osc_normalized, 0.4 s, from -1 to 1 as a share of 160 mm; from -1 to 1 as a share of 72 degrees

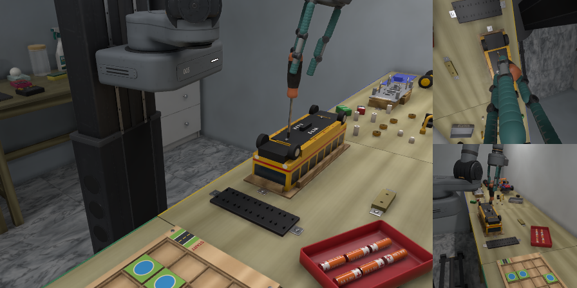R 388 87 284, -19 -10 -98, -91 -35 21, 37. Base. Camera 609 -688 461, -44 79 -42, 87 49 0

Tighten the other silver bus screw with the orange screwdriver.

[-0.054, 0.041, -0.001, 0.006, 0.006, 0.684, 1.00, 0.000, 0.000, 0.000]
